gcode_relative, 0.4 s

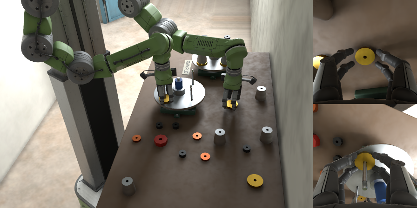R 295 101 77, 0 0 -100, -76 66 0, 33, tips 19 -25 146, 18 25 146, -18 25 146, -18 -24 146. L 498 293 21, 0 0 -100, 31 -95 0, 52, tips 18 34 146, 18 -34 146, -18 -34 146, -18 35 146. Base. Camera 1071 -732 960, -55 55 -63, 75 65 -8

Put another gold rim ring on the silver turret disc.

T1 G91 G1 X-0.1 Y-0.1 Z3.3 A0.0 B0.0 C0.2 S39.4
T1 M100 (thumb) -0.1 -5.9 1.0
T1 M100 (index) 0.0 7.1 1.2
T1 M100 (middle) 0.0 7.1 1.1
T1 M100 (ring) 0.0 -6.9 1.1
T2 G91 G1 X0.7 Y0.4 Z-5.4 A0.0 B0.0 C0.0 S38.5
T2 M100 (thumb) 0.0 -5.0 0.1
T2 M100 (index) 0.0 3.6 0.1
T2 M100 (middle) 0.0 3.6 0.1
T2 M100 (ring) 0.0 -4.5 0.0
